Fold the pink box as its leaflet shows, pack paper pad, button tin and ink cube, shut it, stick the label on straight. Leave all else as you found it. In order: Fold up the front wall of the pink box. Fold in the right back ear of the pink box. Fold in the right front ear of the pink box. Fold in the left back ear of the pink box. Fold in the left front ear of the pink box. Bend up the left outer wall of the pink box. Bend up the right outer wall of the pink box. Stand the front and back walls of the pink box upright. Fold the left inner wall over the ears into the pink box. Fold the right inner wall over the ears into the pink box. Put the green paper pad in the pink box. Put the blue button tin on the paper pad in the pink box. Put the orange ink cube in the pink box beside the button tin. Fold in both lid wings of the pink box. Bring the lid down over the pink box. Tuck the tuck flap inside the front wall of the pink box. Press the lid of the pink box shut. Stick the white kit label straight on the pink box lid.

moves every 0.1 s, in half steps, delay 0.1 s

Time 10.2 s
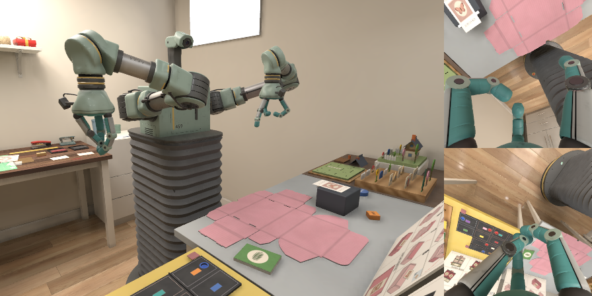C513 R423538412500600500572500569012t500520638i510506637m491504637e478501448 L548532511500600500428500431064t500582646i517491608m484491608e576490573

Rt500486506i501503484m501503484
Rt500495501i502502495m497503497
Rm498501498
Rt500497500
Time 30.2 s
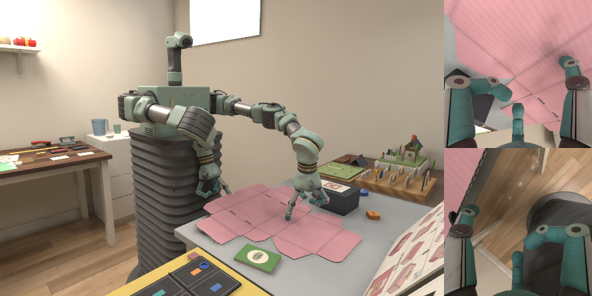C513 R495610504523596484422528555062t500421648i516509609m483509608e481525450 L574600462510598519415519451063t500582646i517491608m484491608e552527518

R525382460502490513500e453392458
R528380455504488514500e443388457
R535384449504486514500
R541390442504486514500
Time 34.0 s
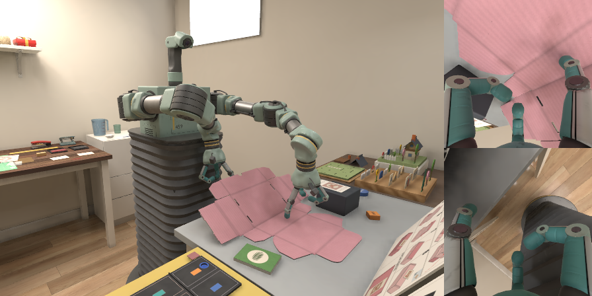C513 R496598502516598486417521551063t500418647i516509609m483509608e480516449 L572596463512597521415521451064t500582646i517491608m484491608e555521520

R484570564 L443442571499488491500e557462567
L436462581497476484500
L434484581495468479500
L436504573493466477500
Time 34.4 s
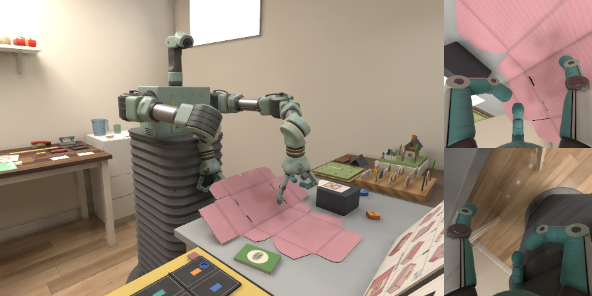C513 R494609512521597485421526556064t500418647i516509609m483509608e486525457 L566588472515597521419524447064t500582646i517491608m484491608e563516529

R498500499 L452526553496472482500
L467544535498482489500
L483556518
L490558509
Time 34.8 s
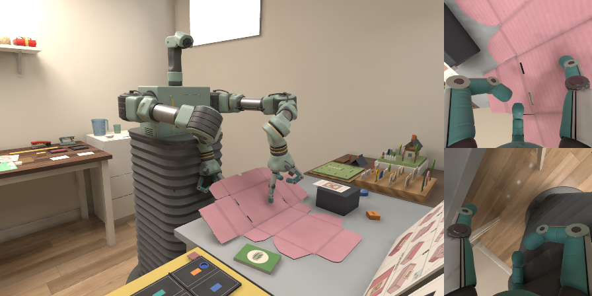C513 R494609512521597485421526556064t500418647i516509609m483509608e487526457 L558590482522595521431531435064t500582646i517491608m484491608e567517534

L496552505
L497544503
L497528501
hold
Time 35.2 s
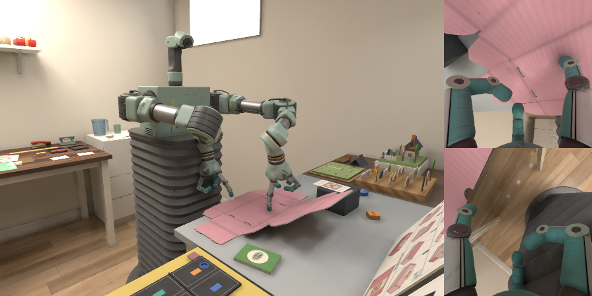C513 R494609512521597485421526556064t500418647i516509609m483509608e487526457 L557598482522595520432530433063t500581647i517491608m484491608e567523534

hold
hold
hold
hold
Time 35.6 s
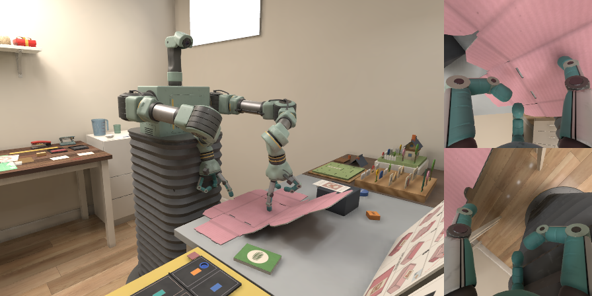C513 R494609512521597485421526556064t500418647i516509609m483509608e486526457 L557599482519597518431526433062t500580647i517491608m484491608e568524536

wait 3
R499498497
hold
hold
R508518490
R519534483
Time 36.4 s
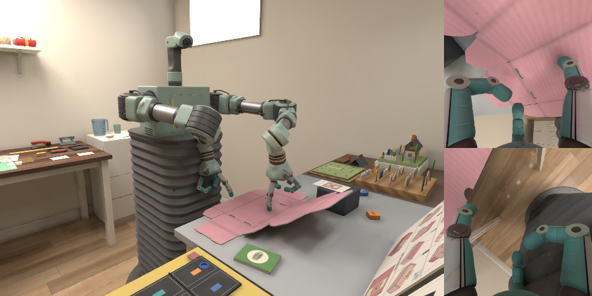C513 R494609512521596485421526556064t500418647i516509609m483509608e486526457 L557599482519597517431526433062t500579647i517491608m484491608e568524536

R525542477498496499500
R524532472499490504500
R516498467499480510500
R507464462500470519500t500497499e478436465
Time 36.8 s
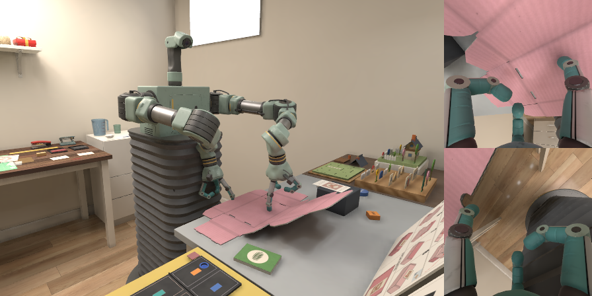C513 R497615509521597485419526553061t500422648i516509609m483509608e485529455 L557599482519597517431526433062t500580647i517491608m484491608e568524536

R502442458500462523500e475416462
R502434456499460527500
R510428453502462526500
R521426450503468522500
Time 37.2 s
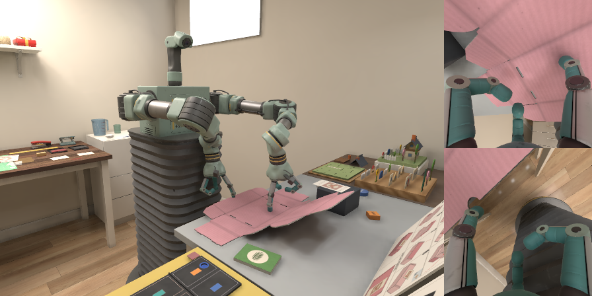C513 R496608503511599487408515536057t500428650i516509609m483509608e482519450 L558599482520597517432526431063t500581646i517491608m484491608e568524536

R532426443504470520500
R539432437504470520500
R544440428502464520500
R544452428504464520500
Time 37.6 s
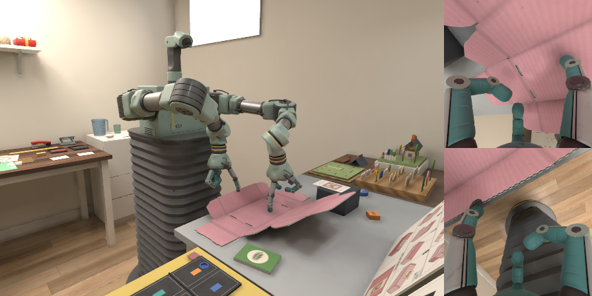C513 R500597495502599490402504518058t500426650i516509609m483509608e476506445 L558599482520596517433526431064t500583646i517491608m484491608e567524536

R534466446503472516500
hold
hold
R504494495500498500500
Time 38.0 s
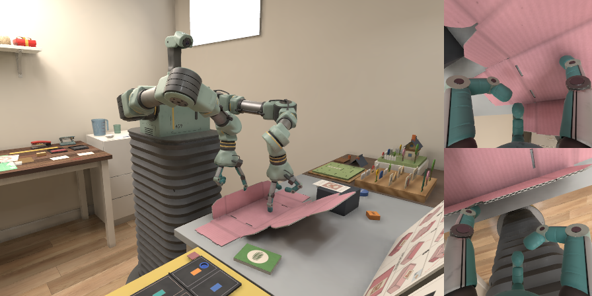C513 R504593487495599491400495504060t500423649i516509609m483509608e472499443 L558599482520597517432526431064t500582646i517491608m484491608e568524536

hold
hold
R512496477503492499500
R525498454505482498500
R535502436510470497500
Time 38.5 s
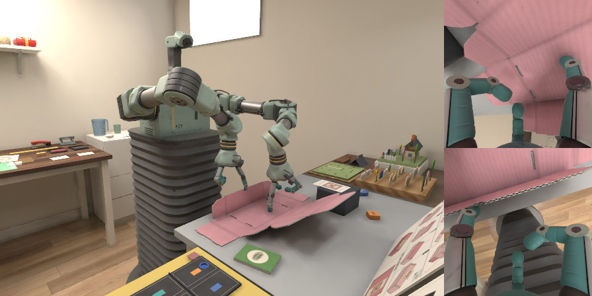C513 R505592486495600492400495501060t500423649i516509609m483509608e471498442 L558599482520597517432526431064t500583646i517491608m484491608e568524536

R538508428512462496500
R538514426512460496500
R539520429511460493500t500495498
R539524437508466494500
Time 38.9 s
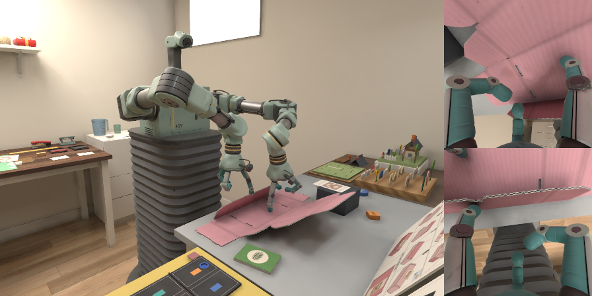C513 R510594477497600497401496483060t500423649i516509609m483509608e466500438 L558599482520597517433526431064t500583646i517491608m484491608e568524536

R535528447508472496500
R526524460
R519520471500494500500
hold
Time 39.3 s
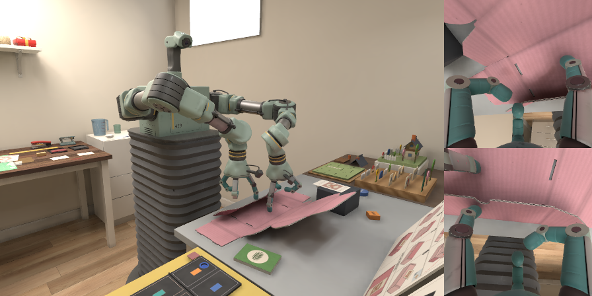C513 R514596470501600502407501465059t500424648i516509609m483509608e463503435 L557599482520596517433526431064t500583646i517491608m484491608e567524536

hold
R508510488
hold
hold
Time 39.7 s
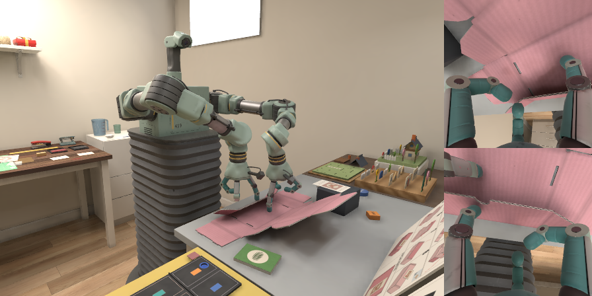C513 R515597469502600503408503461060t500424648i516509609m483509608e462504434 L557599482520596517432526431064t500583646i517491608m484491608e567524536

R495494507491520507500
R483480526486530510500
R472466543483538513500
R463456553483538513500
R448440547486532510500
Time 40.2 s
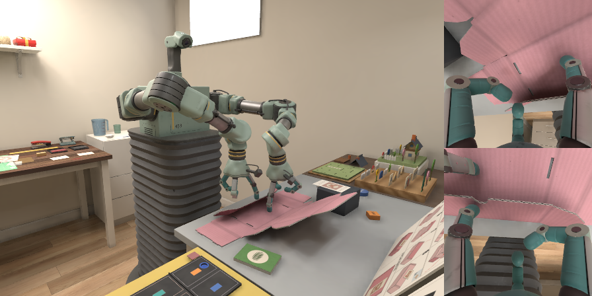C513 R513595471499600499404499471062t500421648i516509609m483509608e464501436 L558599482519597517432526432064t500583646i517491608m484491608e568524536

R437428529489522509500
R437430491494502511500
R450440455499484515500
R468456427504470518500
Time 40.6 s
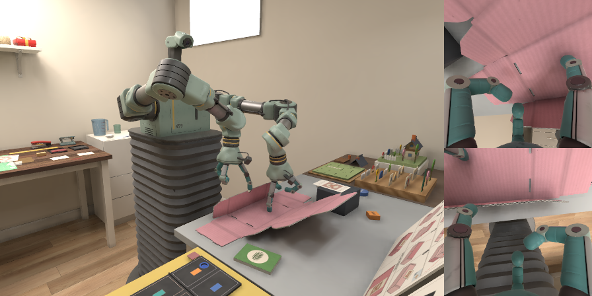C513 R505586476494600493402493483063t500419647i516509609m483509608e464492439 L558599482519597517432526432065t500584646i517491608m484491608e568524536

R485466416505462521500
R495474411505460521500
R501478411505458521500
R503480412505458521500
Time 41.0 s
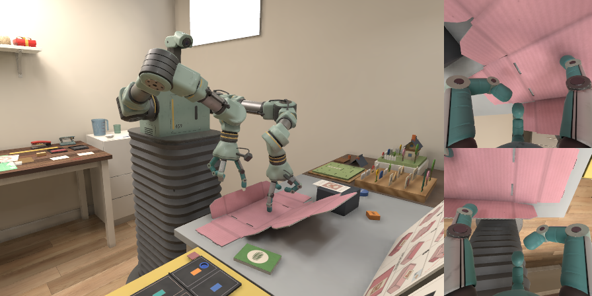C513 R501580464485599493407484466063t500419647i516509609m483509608e458487436 L558599482519597517432526432064t500583646i517491608m484491608e568524536

R504482417505458521500
R504486440504468514500
hold
hold
